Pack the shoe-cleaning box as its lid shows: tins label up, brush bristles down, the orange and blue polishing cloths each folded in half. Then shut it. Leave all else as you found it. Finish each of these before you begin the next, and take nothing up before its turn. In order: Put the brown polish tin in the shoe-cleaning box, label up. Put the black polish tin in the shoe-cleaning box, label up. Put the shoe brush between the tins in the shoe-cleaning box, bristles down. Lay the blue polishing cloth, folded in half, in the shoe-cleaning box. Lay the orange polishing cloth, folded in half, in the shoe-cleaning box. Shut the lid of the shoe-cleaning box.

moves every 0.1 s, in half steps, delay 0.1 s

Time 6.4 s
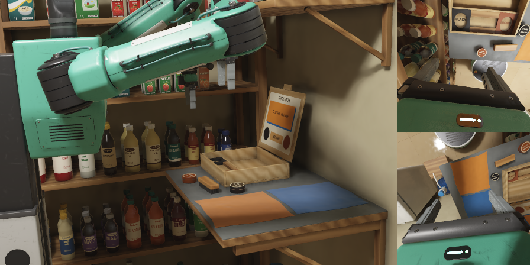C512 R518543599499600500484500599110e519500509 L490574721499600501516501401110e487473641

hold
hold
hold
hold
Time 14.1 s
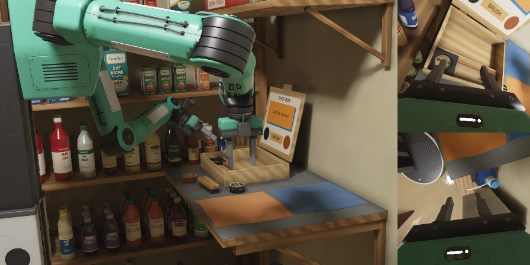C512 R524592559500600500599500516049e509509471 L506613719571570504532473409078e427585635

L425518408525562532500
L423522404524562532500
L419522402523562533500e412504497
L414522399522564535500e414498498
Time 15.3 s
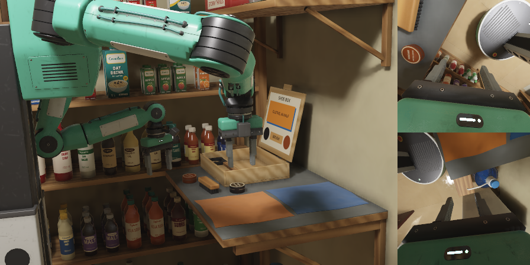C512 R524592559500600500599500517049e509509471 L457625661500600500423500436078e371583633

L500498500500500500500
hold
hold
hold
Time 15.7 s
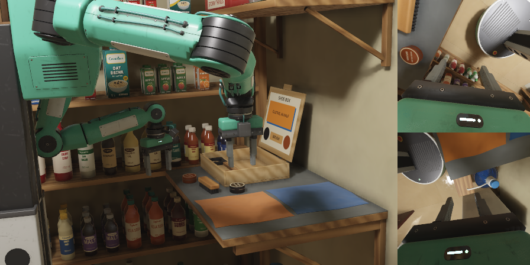C512 R524592559500600500599500517049e509509471 L457625661500600500423500437078e370583634

hold
R496498500
R496496500
hold
L497498501
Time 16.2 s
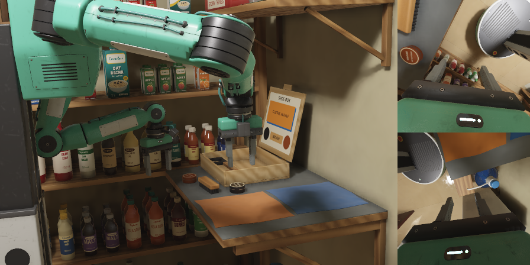C512 R523591559500600500599500517049e509508471 L457624661500600500423500436078e370583634

hold
hold
L497500501 B503501501
B512504504
B524509508
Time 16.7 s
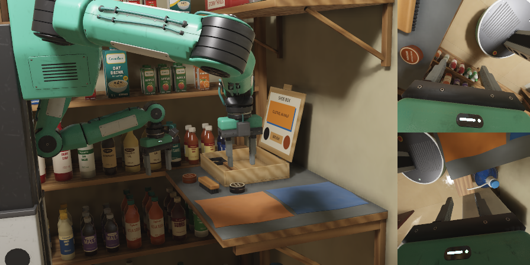C512 R524591559500600500599500517049e509508471 L457624661500600500423500436078e370583634

B535513512
B544517516
B549519518
B552519518
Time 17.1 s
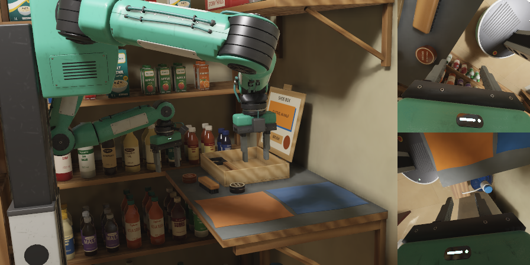C512 R537591571500600501598500520049e526509484 L467624671500600500425500434078e382583641

B548518517
B542516515
B535513513
B524509509
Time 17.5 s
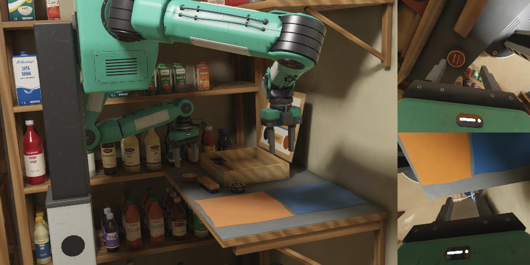C512 R558592591500600500597500525049e551508502 L483625687499600500429500430078e398583652

B512505504
hold
hold
hold
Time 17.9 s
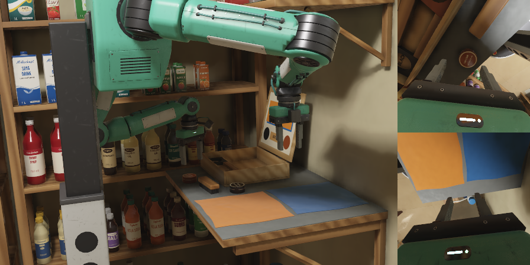C512 R564591598500600500596500527049e558508508 L487625693499600500430500429078e402583655

hold
hold
hold
hold
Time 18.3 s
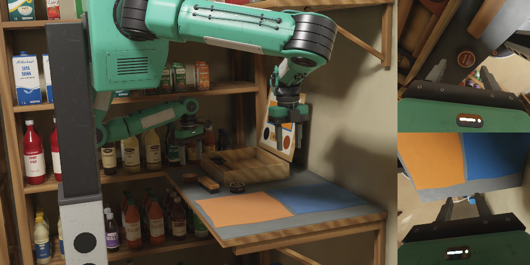C512 R563591597500600500596500527049e558508508 L487624692500600500430500429078e403583655

hold
hold
L487516495
L481536494500498500500
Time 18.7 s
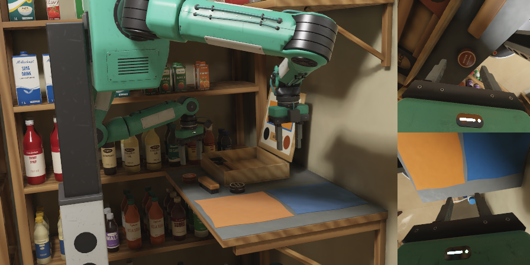C512 R563591597500600500596500527049e558508508 L486624692500600500430500429078e403583655

L484548496
L492552498
L497548501
L499542502500500500471
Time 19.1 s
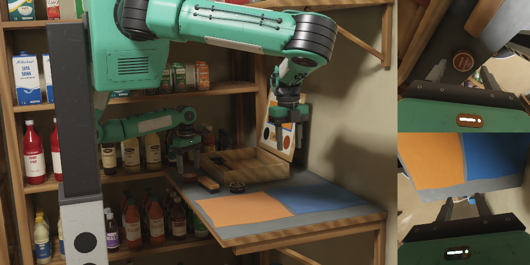C512 R563591597500600500596500527049e558508508 L484634691500600500431500428078e399581654

L499524502
L498506499
Le502500492
L498496499
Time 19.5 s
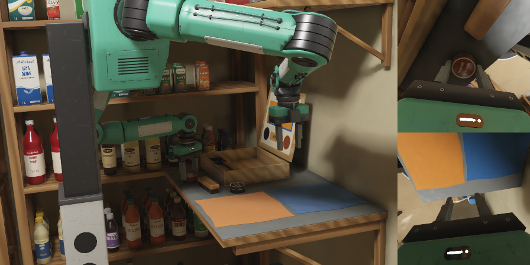C512 R563591597500600500596500527049e558508508 L484640691499600500431500428054e399581654

L497474501
L497448501
L503430499
L514422496498498499500e526510499
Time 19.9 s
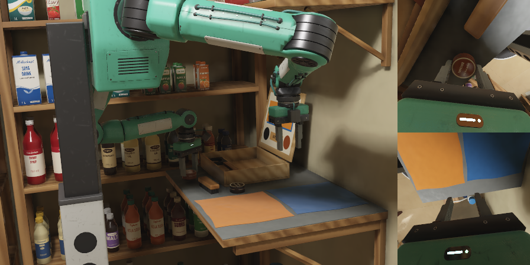C512 R563591597500600500596500527049e558508508 L484634691500600500431500428054e399581654

L543440489498492499500
L572464483500486500500
L589484481500484500500
L597494478500482500500
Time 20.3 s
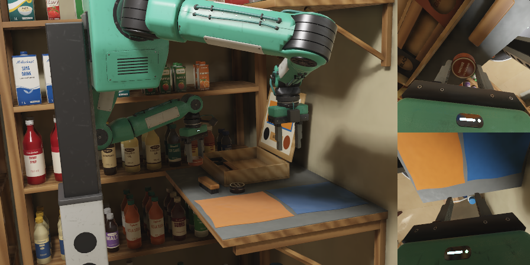C512 R563591597500600500596500527049e558508508 L493622689500600500435500424054e410585653

L598498477500482500500e602510481
L598498477501482498500
L585506479499484497500e580502496
L569518483498488499500e556502520
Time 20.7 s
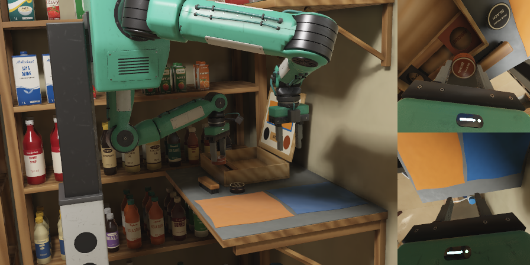C512 R563591597500600500596500527049e558508508 L515622684500600500446500416054e432587650

L539532492500492500500e526502524
L510538499
L497524501
hold
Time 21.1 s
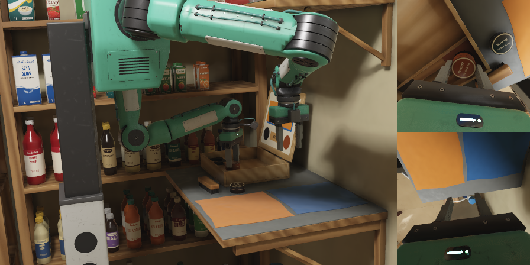C512 R563591597500600500596500527049e558508508 L525628682499600500451500413054e439587653

L497500501
hold
hold
hold
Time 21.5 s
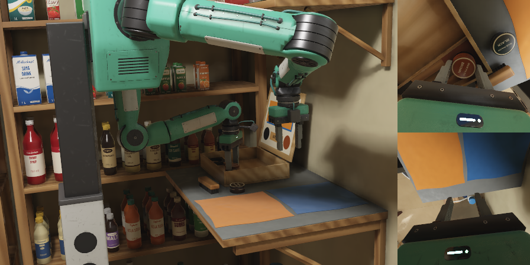C512 R563591597500600500596500527049e558508508 L525629681500600500451500413054e438587653

L496498503
L496496503
hold
hold
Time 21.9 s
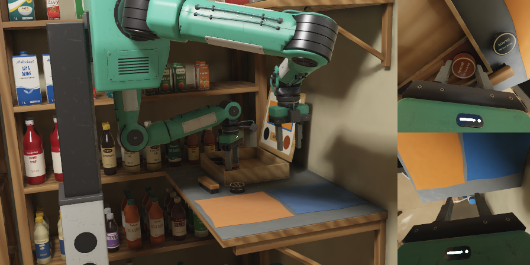C512 R563591597500600500596500527049e558508508 L525629682500600500451500413054e438587653

hold
L497502501
L497506498
L497508496
L497508498
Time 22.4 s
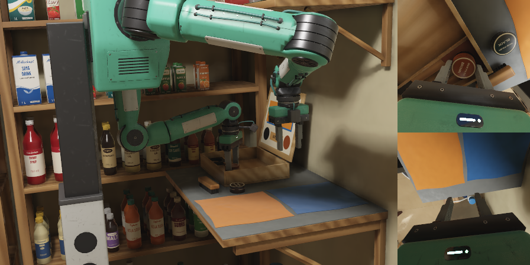C512 R563591597500600500596500527049e558508508 L525630682500600500451500413054e438587653

L497508501
L497510501
L497510501
L497508501
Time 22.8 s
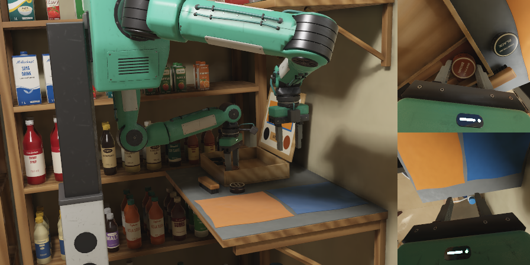C512 R563591597500600500596500527049e558508508 L525632681500600500451500413054e437587653

L499508502
L499510502
L498508499
L497498501
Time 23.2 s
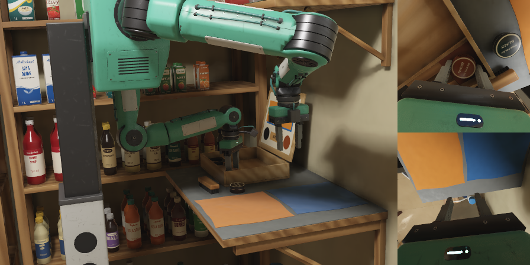C512 R563591597500600500596500527049e558508508 L525634681500600500451500413054e437587653

hold
hold
hold
hold
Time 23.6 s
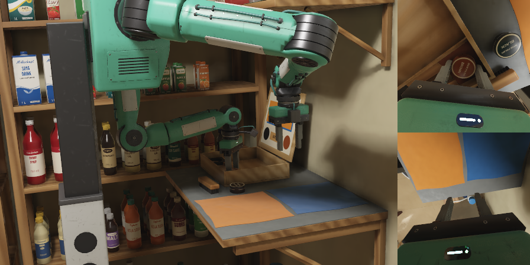C512 R563591597500600500596500527049e558508508 L525634681500600500451500413054e437587653

hold
L498498499500500500510
L498494499500500500512
L497482501
L497468501
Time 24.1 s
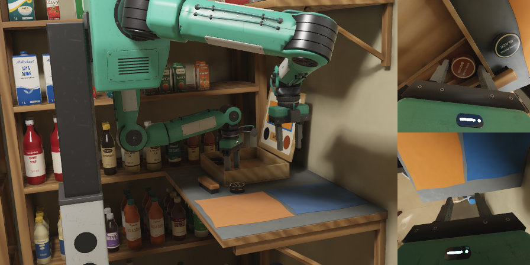C512 R563591597500600500596500527049e558508508 L525633681500600500451500413066e437587653

L497448494498502499500
L498436478498508499508
L500452443500522500500
L502480410500532500504
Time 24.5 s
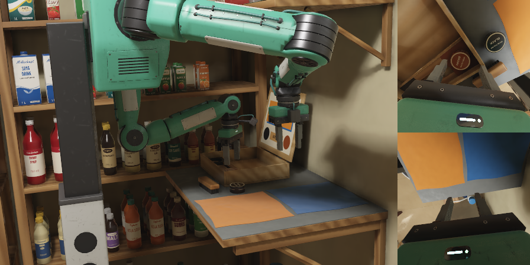C512 R563591597500600500596500527049e558508508 L525622678500600500447500415074e438587653

L503508401500530500500
L504528411500524500500e490500501
L502536439e493502512
L500536468498504499500
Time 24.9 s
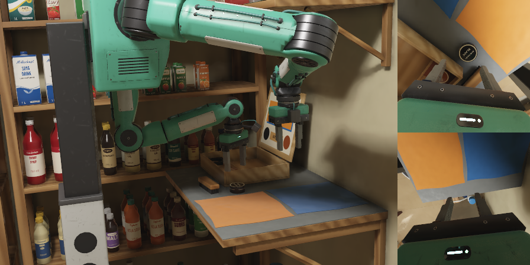C512 R563591597500600500596500527049e558508508 L526625657500600500431500428078e436587650

L498520487
L497506496
hold
hold
L499522502
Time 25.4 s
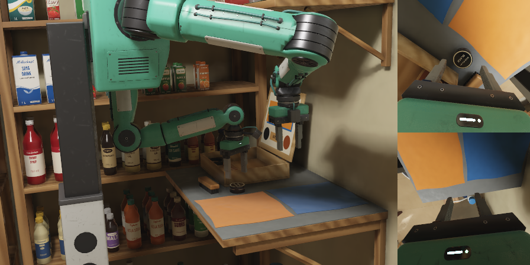C512 R563591597500600500596500527049e558508508 L526629654500600500431500428078e435587651

L501544503
L500550504
L500546504500500500471
L499528502
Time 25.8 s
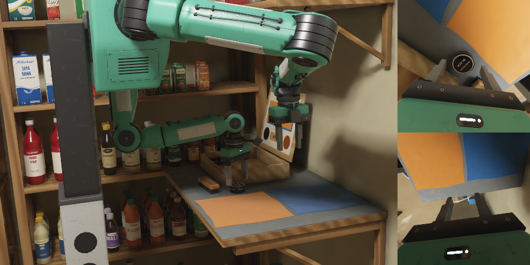C512 R563591597500600500596500527049e558508508 L527637655500600500431500428078e434587652

hold
hold
L497494501
L497472501
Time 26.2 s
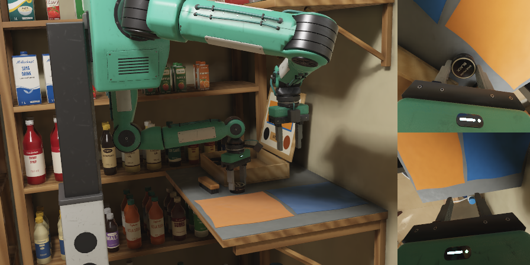C512 R563591597500600500596500527049e558508508 L527641655500600500431500428054e434587652

L496444503
L496422507
L493416517500498500500e514500496
L489434544500494500500
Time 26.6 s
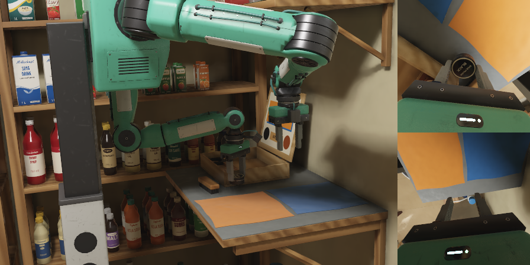C512 R563591597500600500596500527049e558508508 L527630655500600500431500428054e435587652

L484460574500492500500
L478482597500492500500
L475496605500490500500
L475500605500490500500
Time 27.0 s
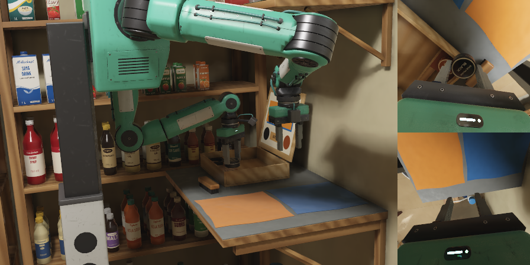C512 R563591597500600500596500527049e558508508 L524620670500600500435500424054e435588657

L476498608500490500500e496502544
L476500608500490500500e499500543
L475500605502490501500e499498547
L475500605502490501500e499498550
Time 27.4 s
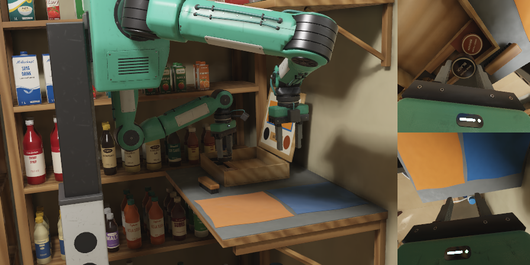C512 R563591597500600500596500527049e558508508 L519620694500600499441499419054e433588667

L476500608500488500500e501498551
L477498606501490498500e503496552
L477500602503490499500e504494550
L480514585502492501500e503494540
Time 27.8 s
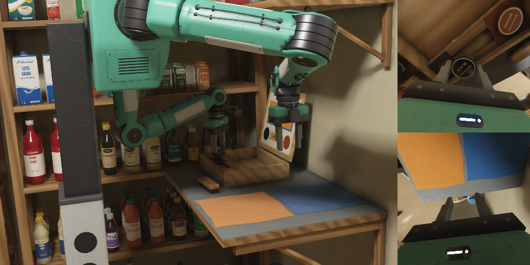C512 R563591597500600500596500527049e558508508 L514620718500600499447499415054e432588678

L486528561500494500500
L491538532
L495540509
L498526499
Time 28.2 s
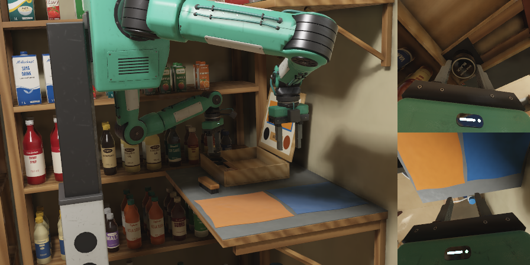C512 R563591597500600500596500527049e558508508 L510626732500600499452499413054e432587685

hold
hold
hold
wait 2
L497498496
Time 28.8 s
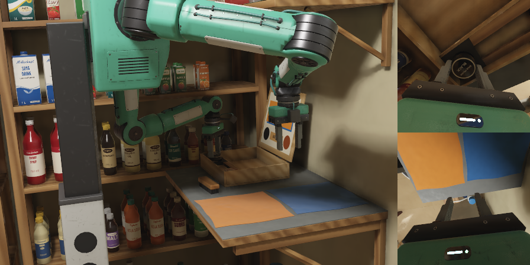C512 R563591597500600500596500527049e558508508 L510630732500600500451500413054e432587684

hold
hold
hold
L500496500
L499492502
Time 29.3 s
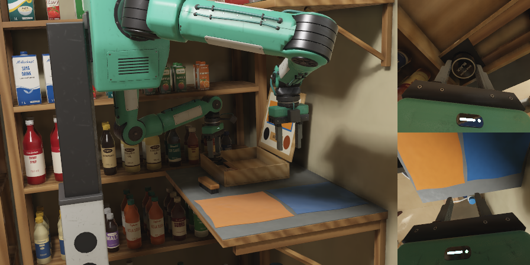C512 R563591597500600500596500527049e558508508 L510630731500600499451500413054e431587684

hold
L497500501
L497504501
L497506501
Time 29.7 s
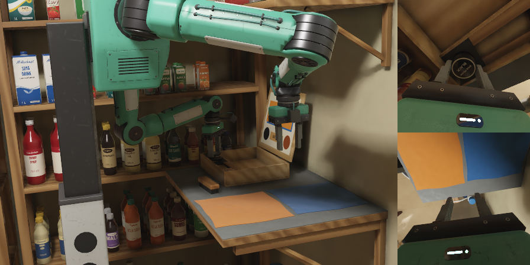C512 R563591597500600500596500527049e558508508 L510630732500600499451500413054e432587684

L498508499
L498508499
L498508499
L498508499
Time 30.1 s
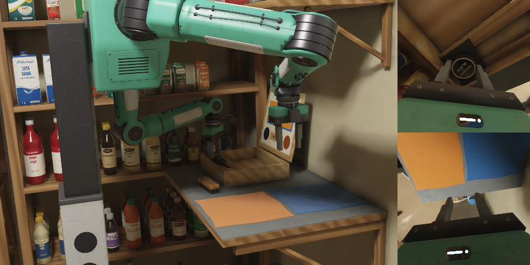C512 R563591597500600500596500527049e558508508 L510632732500600499451500413054e431587684

L498508499
L498508499
L498506499
hold
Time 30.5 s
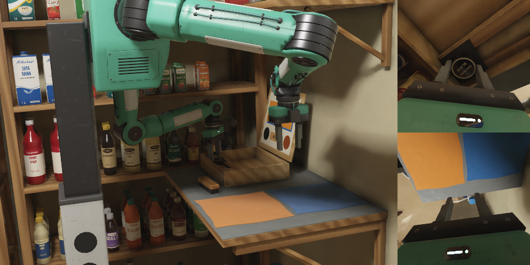C512 R563591597500600500596500527049e558508508 L510634732500600499451500413054e431587684

hold
hold
L498496499500500500512
L498492499
L498476499
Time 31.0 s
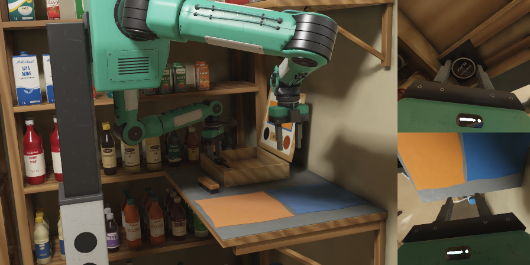C512 R563591597500600500596500527049e558508508 L510634732500600499451500413066e431587684

L497458496
L494440478500506500500e502500497
L490436453500514500500e493502487
L484458413500528500500e471504474
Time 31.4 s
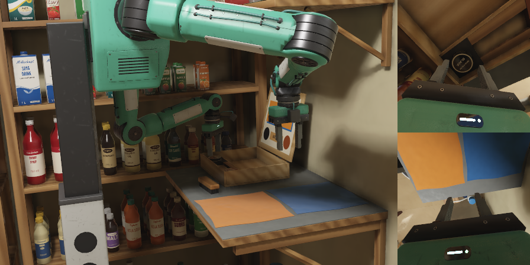C512 R563591597500600500596500527049e558508508 L510626730500600499450500413066e431587684

L479484381500538500497e454502463
L477496366500542500500e448500457
L478500364500544500500e452498462
L479500362500544500500e457496467
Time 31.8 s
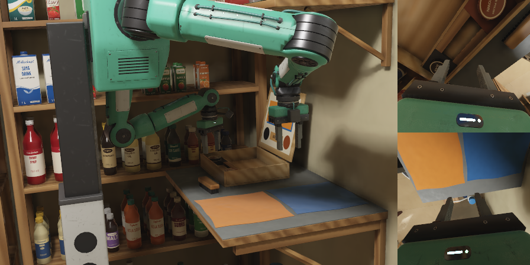C512 R563591597500600500596500527049e558508508 L507620707500600500429500429063e422587676

L478500366500542500500e464496471
L480510376500536500500e470496472
L481520386498530499500e474496472
L486528419498518499500e483496477
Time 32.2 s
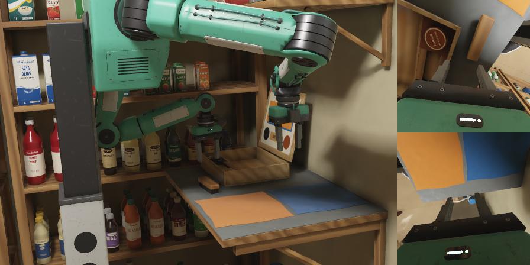C512 R563591597500600500596500527049e558508508 L502621677500600501411500455063e412586669

L492532452e490498481
L496522479
hold
hold
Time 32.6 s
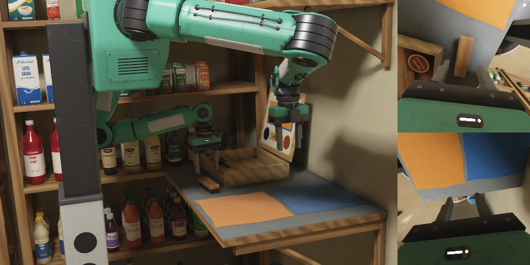C512 R563591597500600500596500527049e558508508 L501627664500600500407501462063e409585665

L497498501
hold
hold
L500516500
L502532501500502500500
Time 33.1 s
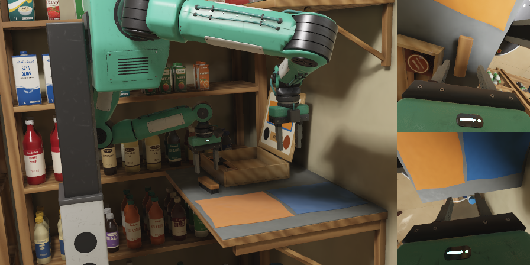C512 R563591597500600500596500527049e558508508 L501627664501600500408500462063e409585665

L501540503
L501542503
L502538501
L500532500500502500465
